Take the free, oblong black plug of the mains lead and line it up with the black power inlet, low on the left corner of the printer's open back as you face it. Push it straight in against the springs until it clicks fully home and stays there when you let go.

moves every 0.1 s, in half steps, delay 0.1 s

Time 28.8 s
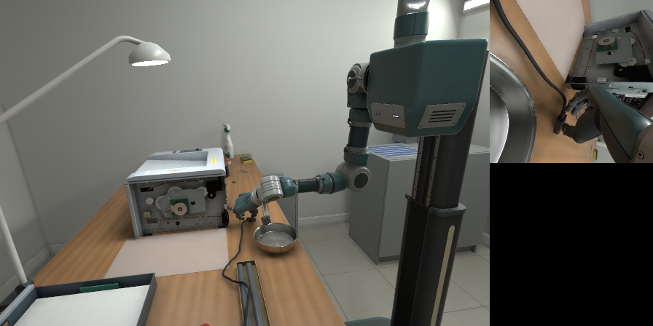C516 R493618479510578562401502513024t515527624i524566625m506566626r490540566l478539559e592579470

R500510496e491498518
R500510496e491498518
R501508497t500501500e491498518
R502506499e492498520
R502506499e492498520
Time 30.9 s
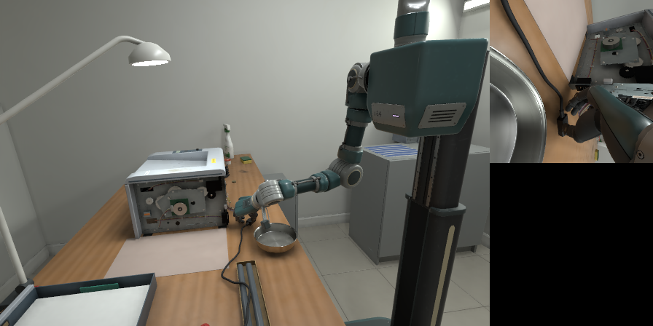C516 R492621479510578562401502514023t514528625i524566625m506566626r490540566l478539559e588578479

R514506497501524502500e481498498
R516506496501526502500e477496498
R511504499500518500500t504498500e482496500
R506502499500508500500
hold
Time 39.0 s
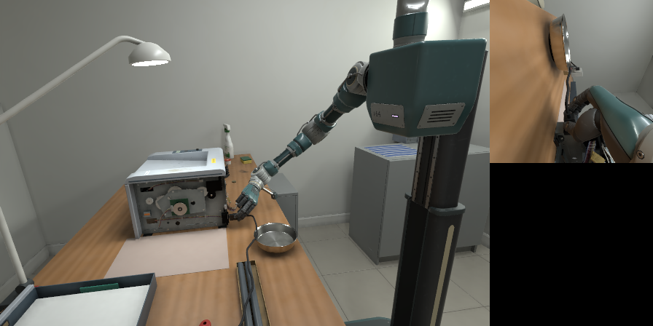C516 R483617477431563466519470406010t515532624i524554626m505560625r490543556l478542551e575546533

R496502502
R497500504
R496502505
R496500500500502500500
R494496496502506499500
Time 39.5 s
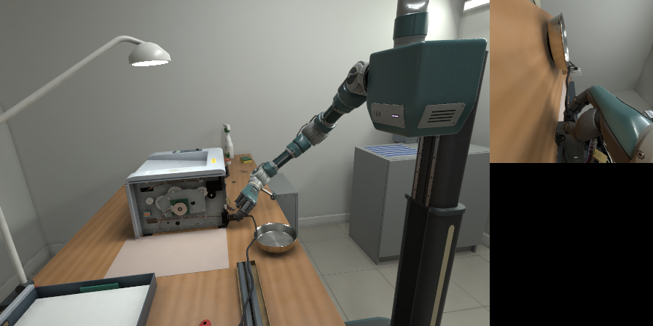C516 R482617478431563464519468407010t515532624i524554626m505560625r490543556l478542551e574548532

R502498499500500500500
hold
hold
hold
hold
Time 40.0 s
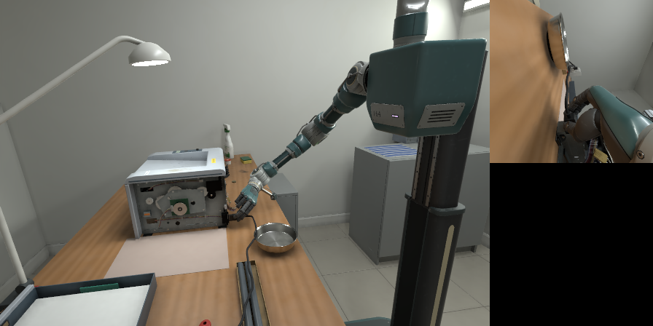C516 R482618478431563464519467407010t514532624i524554626m505560625r490543556l478542551e574547532

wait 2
R500500500503500501500
R501498502505500502500
Rt503548471i492468481
R502498504
hold
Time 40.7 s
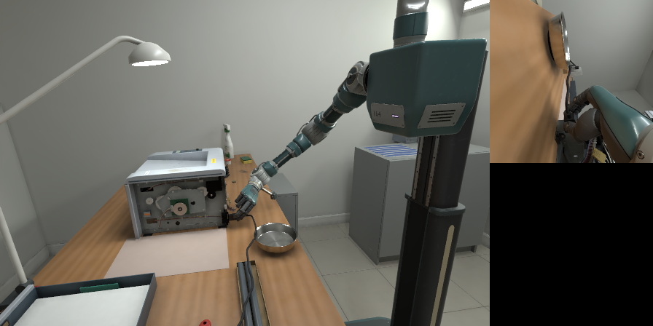C516 R482617478431564466518470407010t514532624i524554626m505560625r490543556l478542551e574547533

R501498502
R498500501
R497498499502502499500
R496498497502504499500
R495498496502508499500
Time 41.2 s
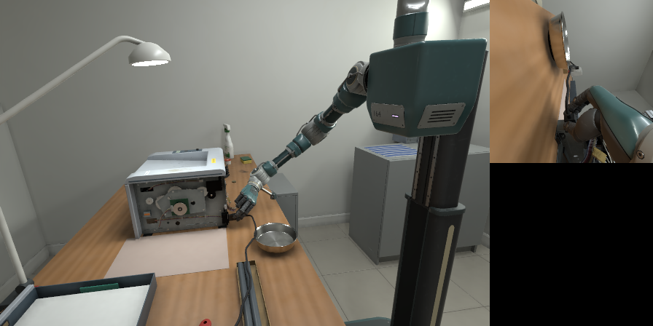C516 R482617478431564466518469407010t513532624i524554626m505560625r490543556l478542551e574547533

R493498495502510499500
R489496492503512496500
R487496493503510496500
R503500501499496503500
hold
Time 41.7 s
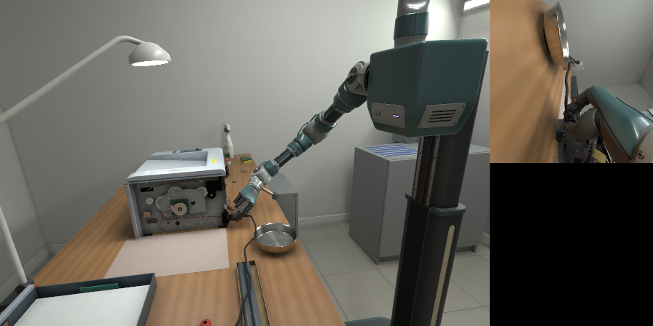C516 R481617477430566472510470405010t514532624i524554626m505560625r490543556l478542551e575546533

Ri492468479m500478487
hold
hold
R504500498i492468480m499480489
R504498498502502499500
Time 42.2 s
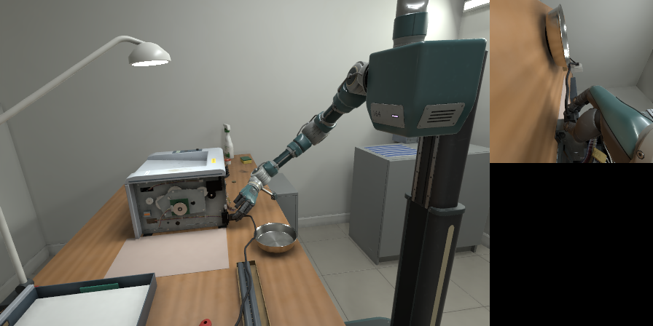C516 R481617477430564469514470406010t513532624i524554626m506560625r490543556l478542551e575547533

R504498495501506497500
R504496495501510497500t505548471m500479488
R504496494501512497500
R497496495501510497500
R486496498
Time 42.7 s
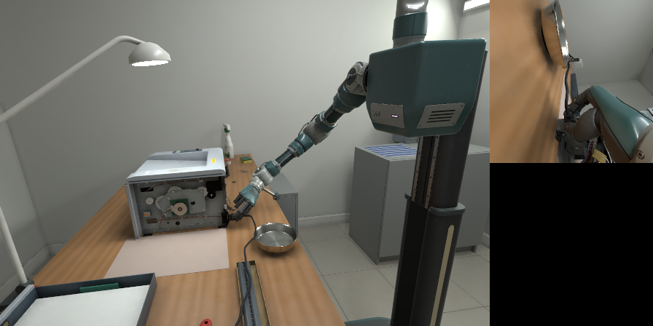C516 R481617477430566474506470405010t513531624i523553625m505560625r490543556l478542551e576547534

R474496502
R464496505
R459496508
R451496509t509549469i493473485m499477487
R449496510
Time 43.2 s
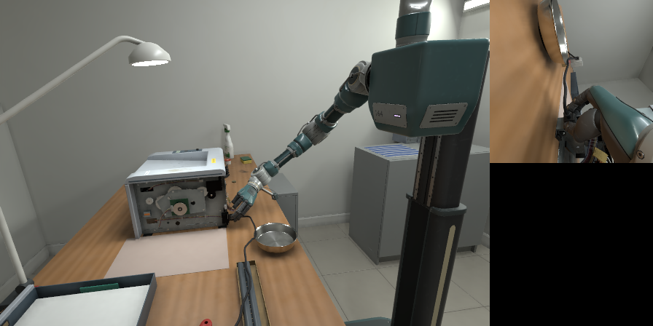C516 R479617477431567474506469405010t514532624i524554626m506560624r490543556l478542551e574547532

R454496510
R459498508
R469498505
R478498500
R485498497
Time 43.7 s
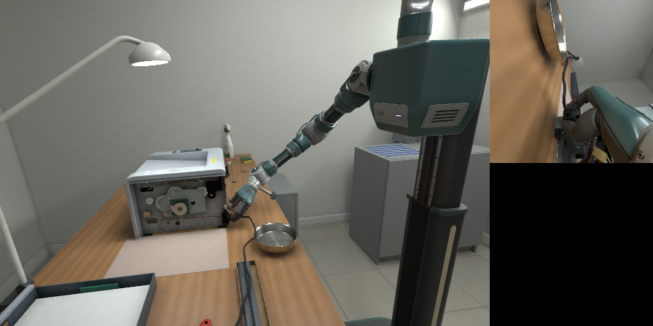C516 R478617477431567474506469405010t517533623i525556626m508561624r490543556l478542551e572547532

R487498496
R487498497
R487498497501502502500
R485498497
hold
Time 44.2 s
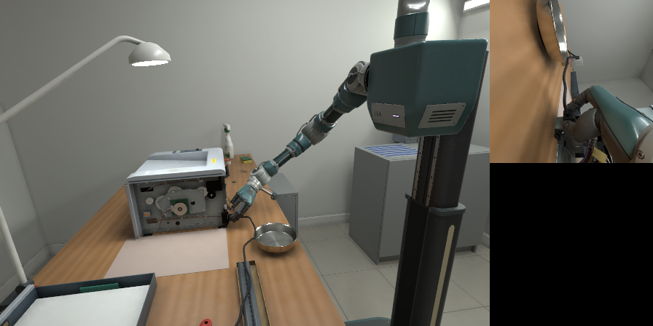C516 R479617477430567475505470405010t516533623i525556626m508561624r490543556l478542551e573547533

R487498497
R493498499
R497496499
R500496500
R504496500
hold
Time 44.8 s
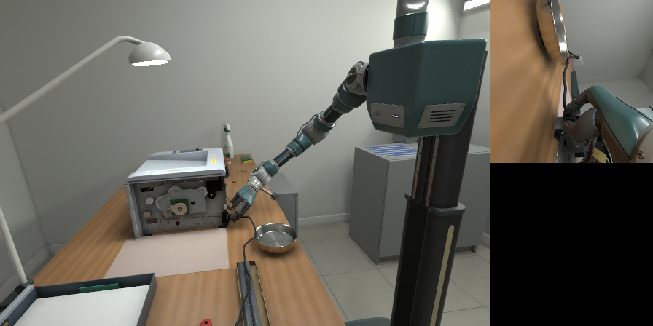C516 R479617477430567475505470405010t516533623i525556626m508561624r490543556l478542551e574546533

hold
hold
R505498502
R504498503
R500498500
R497500499t505539480i494477489m497481490
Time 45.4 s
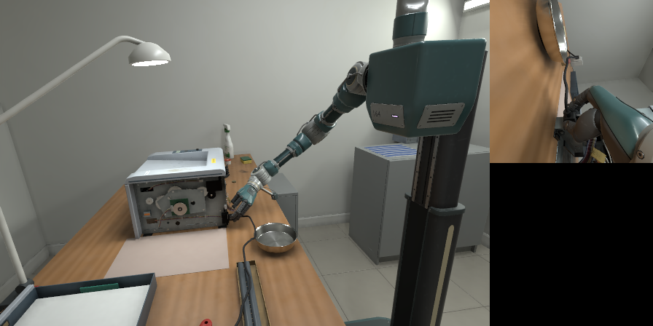C516 R479617477430567475505470405010t516534623i525556626m508561625r490543556l478542551e575546533

Rt501514495i498492497m499493497
Rt501500500i500501500m502500500
Rt502499500i501501500m505501500
R498498501t500499500i500501500m502502500
Rt500498499i499501499
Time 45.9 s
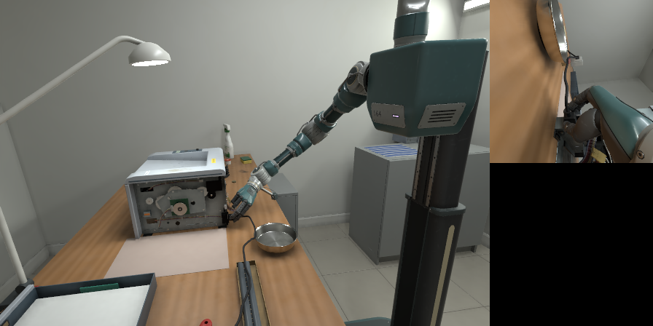C516 R479617477430567475505470405014t516531624i525558627m507563625r490543556l478542551e574547533

Rt500495500i499505499m501505500r500499501l500499501
Rt499491500i499515498m500512499r500500503l501497503
Rt499493501i500515498m499510500r500499504l501497504
Rt499496501i499507499m499504500r500499503l501499505
R504498498i500499501m499498501r500497504l500500503
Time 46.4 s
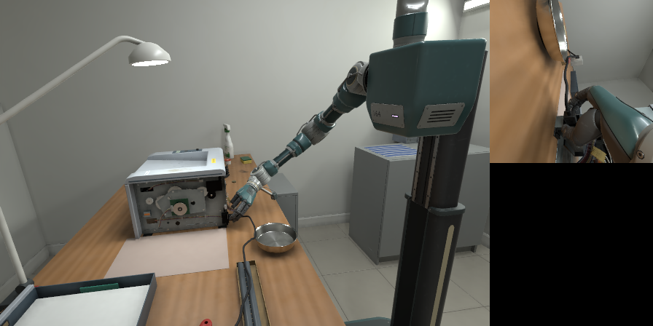C516 R478617477430567475505470405034t515524623i524571625m507574625r490542559l478539553e574547533

R512490501i500497501m499496501r500498504l500500502
R522480504t500501500r500498503l500500502
R538466508r500500502
R554456508r500500502l501500502
R570444509
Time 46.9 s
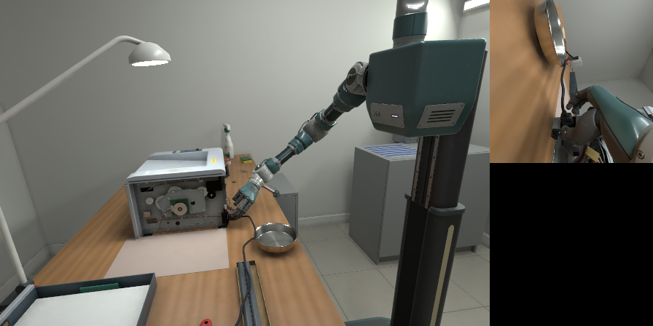C516 R482613478430567475505470405033t515523624i524571626m506571626r490539564l478539558e577543537

R581438505r500501501
R575444502l500500501
R560456498
R535476498
R514490497
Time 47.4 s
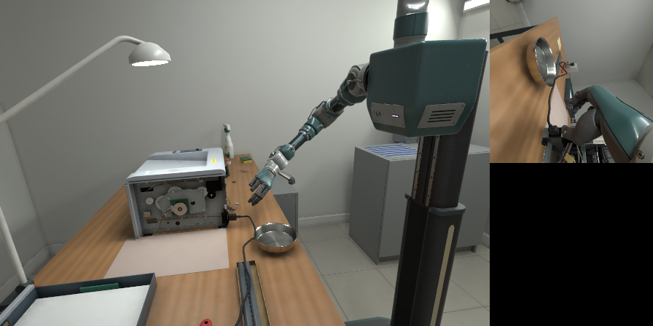C516 R499600480430567476505470405032t515523624i524571626m506570626r490540566l479539559e590529547

hold
hold
hold
hold
hold
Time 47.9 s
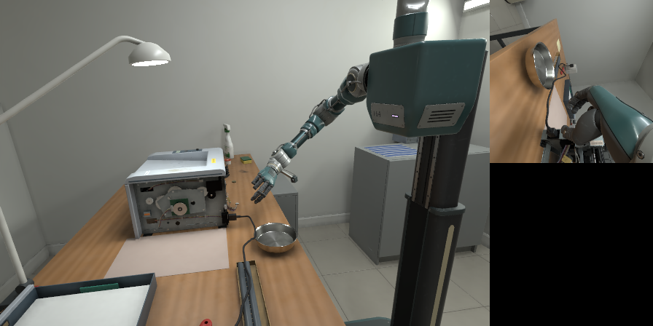C516 R501599479430567475505470405032t515523624i524571626m506570626r490540566l478539560e591528548

hold
hold
hold
hold
hold
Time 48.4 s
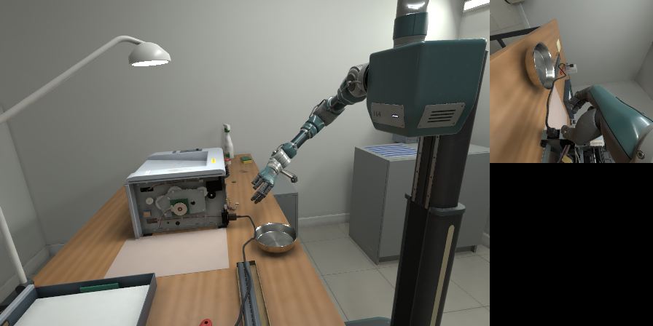C516 R501599479430567475505470405032t515523624i524571626m506570626r490540566l478539560e591528548

done
